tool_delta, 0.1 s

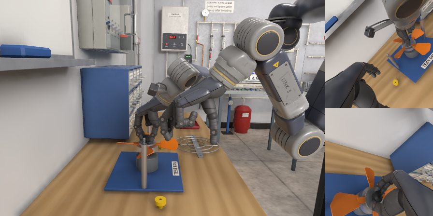R -44 241 686, 0 100 0, -82 0 57, 20, tips 17 28 124, 23 63 125, 6 64 125, -9 41 57, -21 41 52. L 66 162 472, 0 100 1, 96 0 -27, 84, tips 15 3 125, 24 -96 126, 6 -96 125, -10 -40 66, -21 -39 59. Base. Camera 359, 0 21 98, 100 -2 0

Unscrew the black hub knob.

R499499500500500441484t500519494i499492498m500492497r499501499l500501499 L500500500500500500501t500500500i500500500m500500500r500500500l500500500 B500500500
